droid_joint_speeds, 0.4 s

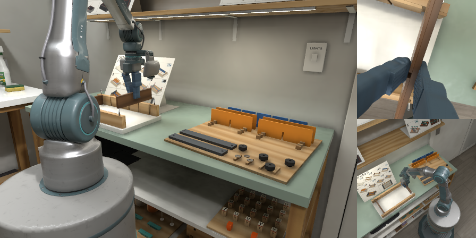R joints -8 9 116 -1 53 -155, 469 58 132, 3 -1 -100, -28 -96 0, 11. Torso joints 104. Base. Camera -437 -474 359, 89 34 -30, 35 -94 1

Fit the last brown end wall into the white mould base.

[-0.01, 0.03, 0.04, 0.00, -0.08, -0.01, 1.00, 0.000, 0.000, 0.000, 0.000]
